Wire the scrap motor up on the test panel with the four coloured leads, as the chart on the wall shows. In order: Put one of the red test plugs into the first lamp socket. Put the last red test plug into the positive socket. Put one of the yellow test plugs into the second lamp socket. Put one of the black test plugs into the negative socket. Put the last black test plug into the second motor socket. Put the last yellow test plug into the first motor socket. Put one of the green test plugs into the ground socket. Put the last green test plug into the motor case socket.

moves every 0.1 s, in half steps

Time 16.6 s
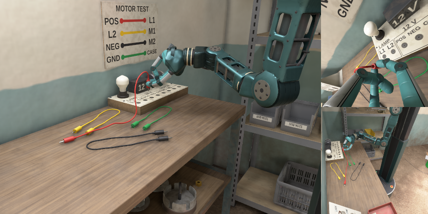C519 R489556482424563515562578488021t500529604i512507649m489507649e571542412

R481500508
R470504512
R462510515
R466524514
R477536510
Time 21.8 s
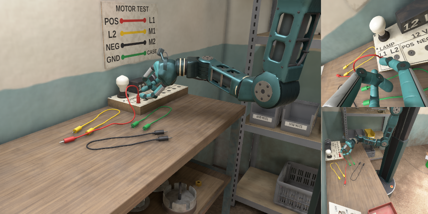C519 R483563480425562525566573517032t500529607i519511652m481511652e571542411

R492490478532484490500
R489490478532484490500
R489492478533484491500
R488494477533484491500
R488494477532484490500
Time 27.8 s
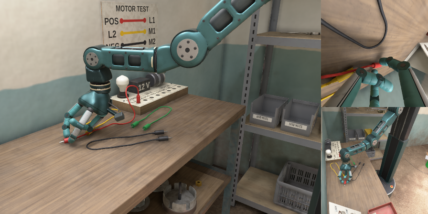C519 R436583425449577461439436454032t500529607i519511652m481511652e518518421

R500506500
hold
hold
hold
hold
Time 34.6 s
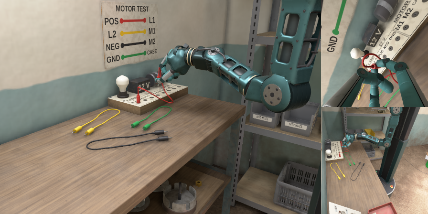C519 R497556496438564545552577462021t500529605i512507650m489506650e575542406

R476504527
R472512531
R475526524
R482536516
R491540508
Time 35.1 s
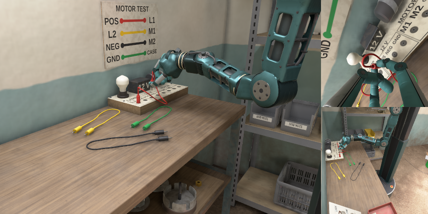C519 R491562502438565545552576462021t500529605i512507650m489506650e570542413

R497538503
R500530500
R500520500
R500518500
R502516501
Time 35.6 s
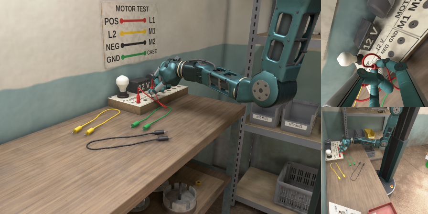C519 R491569502438565545552576462021t500529605i512507650m489506650e570542413

R502510501
R500504500
hold
hold
R500510500
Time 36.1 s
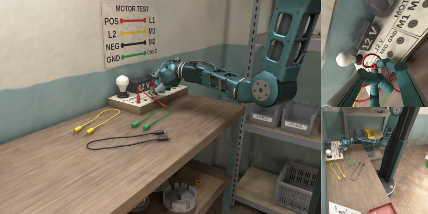C519 R491569502438564545552577462021t500529605i512507650m489506649e570542413

R500516500
R500520500
R499522502
R500524500
R500526500t500500501
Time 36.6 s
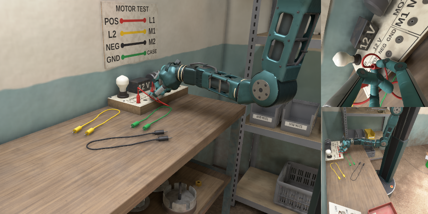C519 R491572502438564545551577462021t500529605i512507650m489507649e570542413

R497526500t500500502
R500524500
hold
R500520500
R500514500t500500498
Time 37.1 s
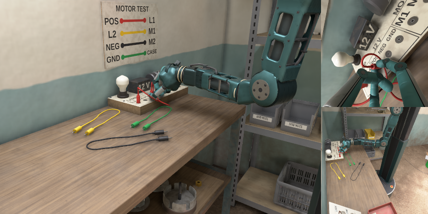C519 R491572502437563546551577462021t500529607i512507649m489507649e570542414

R500506500
R500500500
R501496498
R501496498
hold
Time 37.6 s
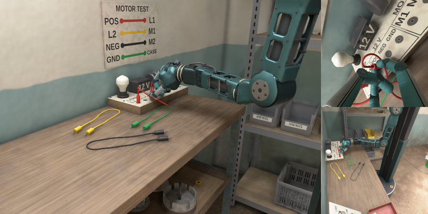C519 R491572502438565545552576461021t500529605i512507650m488507649e570542413

hold
Rt500500502i499499497m501499497
Ri509505498m491505498
Ri509505498m491505498
Rt500500499i509505498m491505498
Rt500500498i505503503m495503503
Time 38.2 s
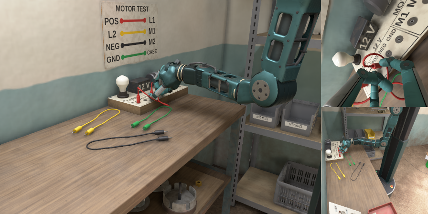C519 R491572502438565545552576462034t500529606i520512647m480512647e570542413

Ri501500504m499500504
Ri497498504m503498504
Rt500500501i498499503m503498503
Ri499499502
Rt500500502
Rt500500501
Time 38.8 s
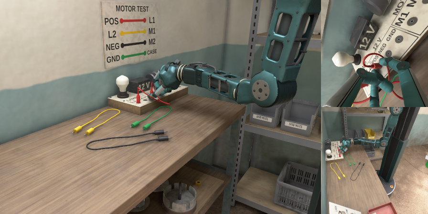C519 R491572502438565545552576462032t500529607i519511652m481511653e570542413

hold
R501498498
R509484489502500504500
R513470477502502507500
R512464463497508516500
R502462453491516526500
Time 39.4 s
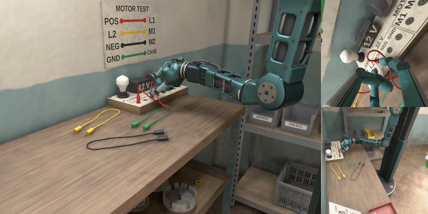C519 R493566498436561547546579460032t500529607i519511653m481511653e573542408

R492468450484518529500
R487478453481518526500
R487486469485514519500
R488492480490508512500
R490492487494506511500
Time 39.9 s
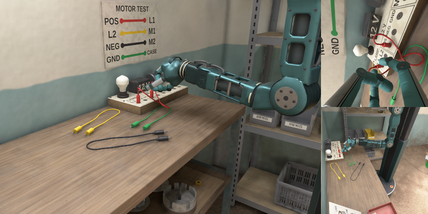C519 R491561488431553548524580445032t500529607i519511653m481511653e578542401

R493494487494504508500
R493498487492504507500
R493498487491504505500
R487494481485506509500
R478492470477510512500
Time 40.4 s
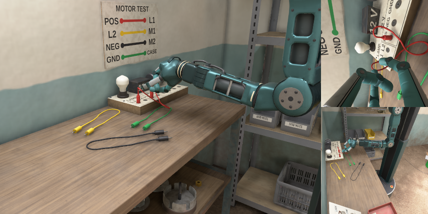C519 R488559484429552547515577437032t500529607i519511653m481511653e580542400

R472494462472514516500
R469496459469516516500
R467496461466514514500
R467498461466512511500
R466500462465512508500
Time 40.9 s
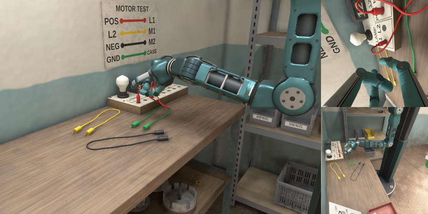C519 R480558473428556541497556417032t500529607i519511653m481511653e578542403

R467502465464514507500
R467502465465514505500
R467502465465512502500
R467504465463510501500
R467506468463510498500
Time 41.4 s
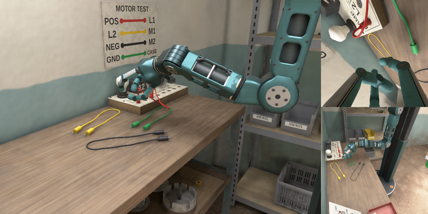C519 R471559463429564529484526405032t500529607i519511653m481511653e569542407

R467506471463510495500
R467506471463510495500
R469506472464508494500
R470508473464506491500
R470510476464506491500
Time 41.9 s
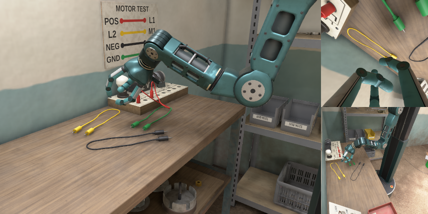C519 R463562455435575511477494403032t500529607i519511653m481511653e555540411

R472510477464506491500
R474510479463506488500
R475510480463504488500
R474510481464502487500
R475512483464502487500
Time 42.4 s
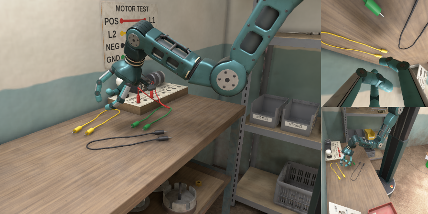C519 R456565448443581488470465411032t500529607i519511653m481511653e542535417

R475514483464502484500
R475516483464500484500
R475518483467498484500
R477522484468498482500
R479524485468498482500
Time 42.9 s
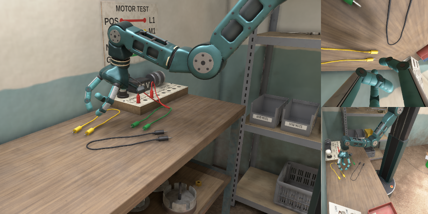C519 R450569443454581464464446424032t500529607i519511653m481511653e528525425

R482528488470498483500
R486530491477498487500
R491530495486500491500
R497524495494500495500
hold
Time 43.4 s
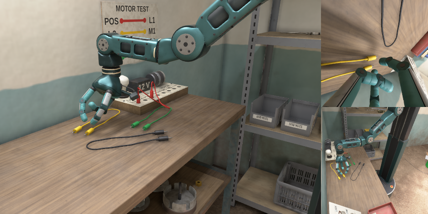C519 R447577440464576446457436437032t500529607i519511653m481511653e519516431

hold
R500500500
hold
hold
R499514502
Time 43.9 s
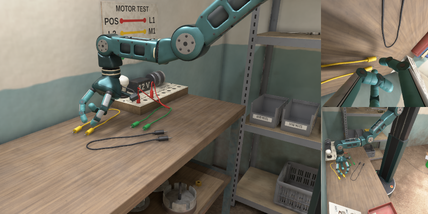C519 R447577440464577447457436437032t500529607i519511653m481511653e519516431

R499526502
R500530500
R502526501
R502520501
R500514500
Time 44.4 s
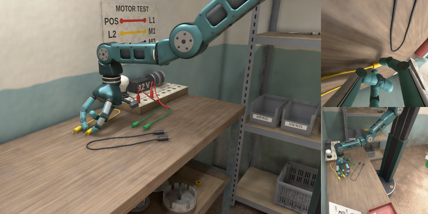C519 R447584440464577447457436437032t500529607i519511653m481511653e518514432

hold
hold
hold
Ri486492496m514492496
Ri481489489m519489489
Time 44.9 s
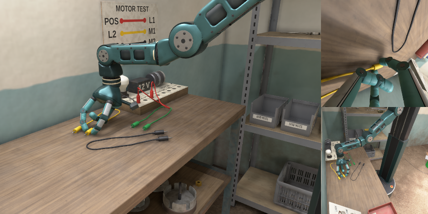C519 R446585440464577447457436436029t500529607i517510652m483510652e518514432

Ri481489488m519489488
Ri481489487m519489487
Rm518490487
hold
hold
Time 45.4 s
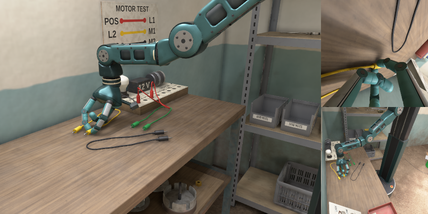C519 R447584440464577447457436436021t500529607i513507650m489506649e518514432

Rt500500499
Rt500500498
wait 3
R502482501
R505464504497500500500
R509456508496510505500
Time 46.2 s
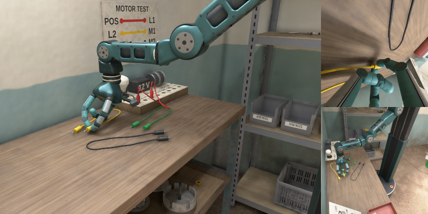C519 R447581440464576446457435437021t500529605i513507650m489506649e519515432

R514458509494522511500
R518464507495528516500
R519470508493532518500
R518474509493534518500
R515478510493534518500
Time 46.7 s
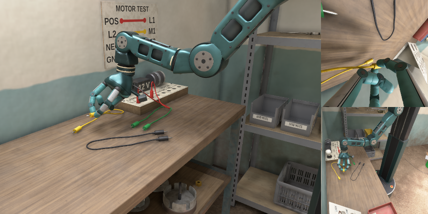C519 R450572443444569454452428450021t500529605i513507650m489506649e533527428

R516480508493532518500
R516482508493532518500
R516482508491534518500
R518484509491534518500
R518484509489534517500
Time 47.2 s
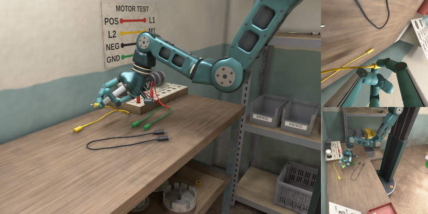C519 R454566446420554473453416473021t500529605i513507650m489506649e546535423

R518486509489532517500
R517486511487532516500
R518486509487532516500
R518488509487532516500
R518488509486532514500
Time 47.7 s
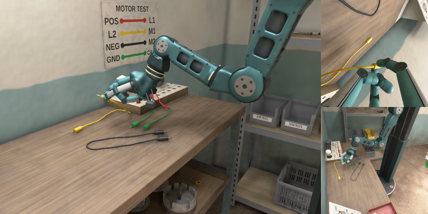C519 R458562449409541492460409494021t500529605i513507650m489506649e558540416

R517488511483532515500
R517488511483532515500
R517488511483532515500
R515488510483530515500
R517490511480530515500
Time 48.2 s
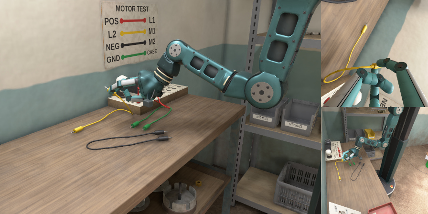C519 R463558453405528517476405520021t500529605i513507650m489506649e566542411

R517490511480530515500
R517490511480530515500
R517490511479528514500
R517492511479526514500
R517490511477526515500
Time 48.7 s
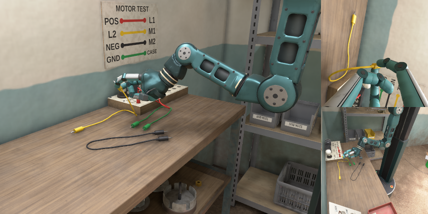C519 R468555457410521537496409542021t500529605i513507650m489506649e572542406

R517492511476528514500
R516490513476526514500
R516492513476526514500
R516494513475526515500
R514492511475524515500
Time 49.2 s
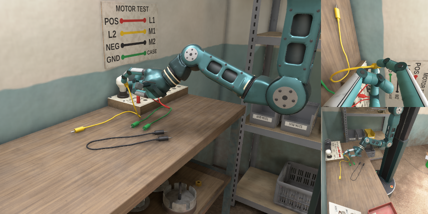C519 R472553460418520554521423560021t500529605i513507650m489506649e576542404

R516492513475524515500
R517492514475524515500
R516494513475522515500
R516492513472522516500
R514492511472522516500
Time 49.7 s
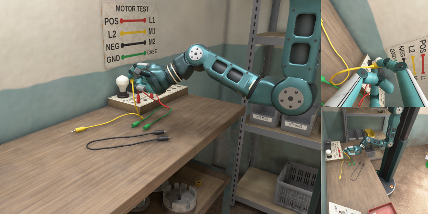C519 R477551464428524565544444570021t500529605i513507650m489506649e579542402

R514494511473520517500
R514496514473520517500
R514494514472520516500
R514494514472520516500
R514494514472520516500
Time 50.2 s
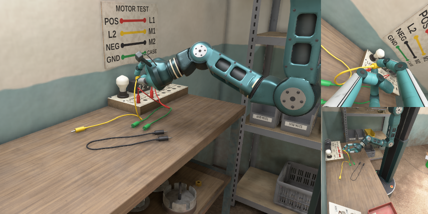C519 R480550467436531570562467571021t500529605i513507650m489506649e580542401

R513496513472520519500
R513496513472520519500
R514496514471518517500
R514496514471518517500
R513496513472518519500
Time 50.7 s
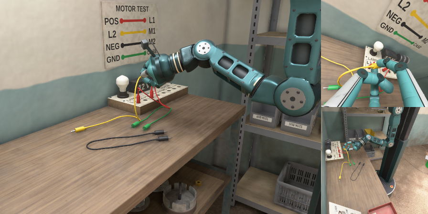C519 R485549472444542571579500562021t500529605i513507650m489506649e580542400

R513496513472516519500
R513496513472516519500
R513498516472516519500
R511500514471516517500
R511500514471516517500
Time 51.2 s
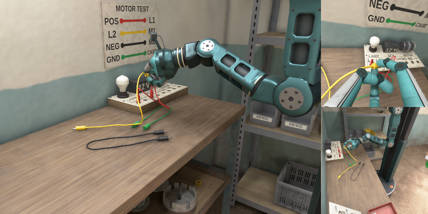C519 R488549475446550568584526547021t500529605i513507650m489506649e580542400

R511498514471516520500
R511500514471516520500
R511500514471516520500
R511500514471514520500
R510502516471514520500
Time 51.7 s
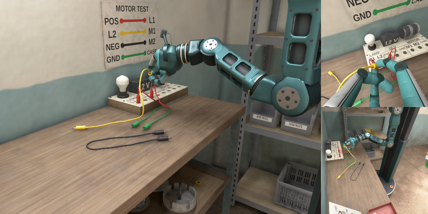C519 R491549479445559559581554522021t500529605i513507650m489506649e579542400

R510504516472514519500
R510504516471514520500
R509506515471514520500
R509506515471514520500
R506508515471514520500
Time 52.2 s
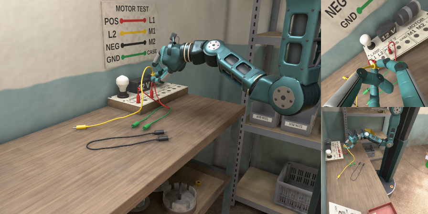C519 R494550483440563549571571495021t500529605i513507650m489506649e578542401

R506510515471514520500
R503514515471512520500
R500516516471510520500
R495518516477508515500
R491520514485506509500
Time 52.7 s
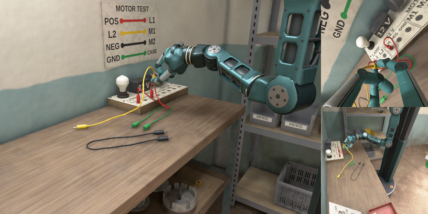C519 R494554486434564539556577469021t500529605i513507650m489506649e576542403

R495514506493504502500
hold
hold
R500498500
hold
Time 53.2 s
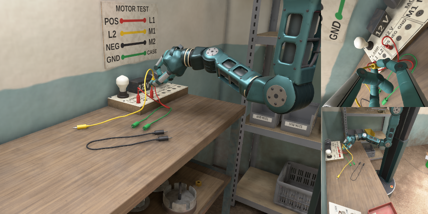C519 R493556487434564538554577465021t500529605i513507650m489506649e576542404

R497500503
R491500508
R483500515499500502500
R475506521
R470514527
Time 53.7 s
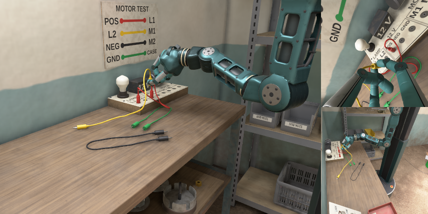C519 R490556490433564538554577465021t500529605i513507650m489506649e573542407

R474526523
R482536516
R489540507
R495536503
R500528500
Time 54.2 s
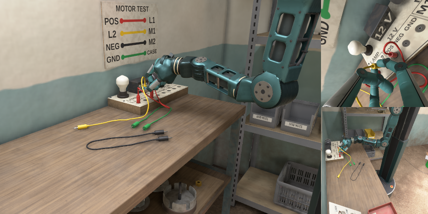C519 R485565494433564538554577465021t500529605i513507650m489506649e570542411

R502520501
R500518500
R500518500
R500512500
hold
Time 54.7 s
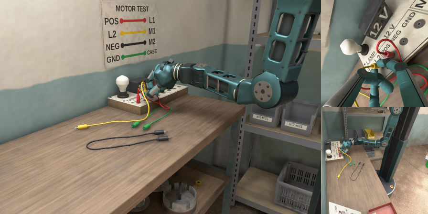C519 R485570494433564538554577465021t500529605i513507650m490506649e570542412

hold
R500508500
R500516500
R500520500
R500520500
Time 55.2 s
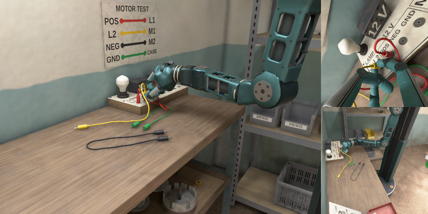C519 R485571494433564538553577465021t500529605i513507650m490506649e570542412

R499522502
R497522500
R499524502
R499526502
hold
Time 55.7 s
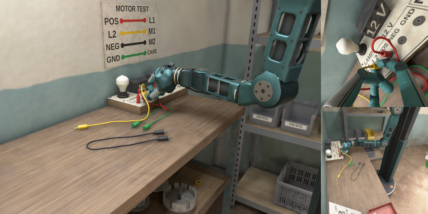C519 R485572494432563539553578466021t500529605i512507650m489506648e570542412

R497522500
R497514500t500500501
R498506499
R498500499t500500502
R498496499
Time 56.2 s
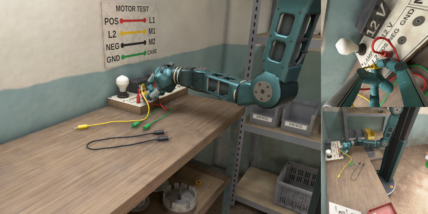C519 R485572494433564538554577465021t500529606i512507650m489506648e570542412

R498496499
hold
hold
Rt500500498i499499498m501499497
Ri509505498m491505498
Rt500500499i509505498
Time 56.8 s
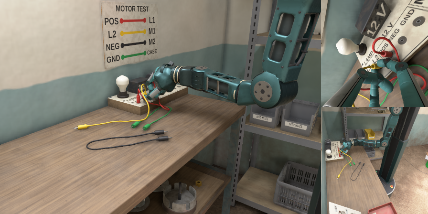C519 R485572494433564538554577465023t500529606i514508650m488507648e570542412

Ri509505498m491505498
Rt500500501i504502502m493504503
Rt500500501i499500503m498501504
Rt500500501i497498503m503498503
Ri497498503m503498504
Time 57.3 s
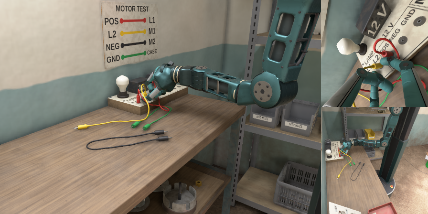C519 R485572494433564538554577465035t500530606i521512651m480512649e570542412

hold
hold
hold
R512486492502500501500
R524470480505496504500
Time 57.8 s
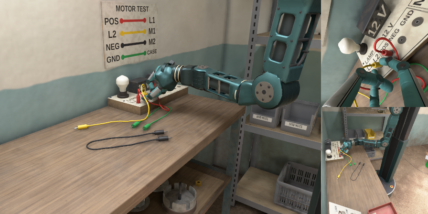C519 R487570493433563538553577466032t500530606i519511653m482511652e571542411

R533458462508484499500
R535454451508474493500
R529462449506468487500
R519474451501466483500
R514482454499468479500
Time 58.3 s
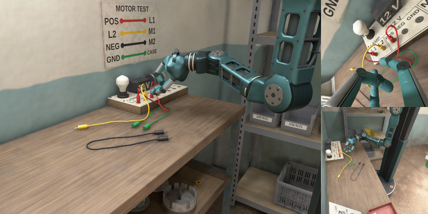C519 R493561481431567526565574483032t500530606i519511653m482511652e575542405

R510486459498468477500
R507490459496470476500
R504492460497470475500
R503494461496472473500
R502496463496474473500
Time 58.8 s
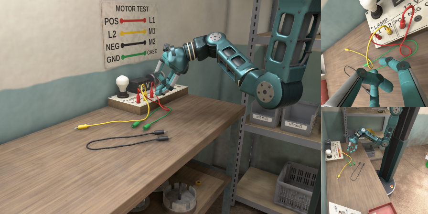C519 R496559469445583505584555503032t500530606i519511653m482511652e572542410

R499498463497476472500
R499500463497478469500
R499502463498478468500
R498502465498480468500
R496504466499482466500
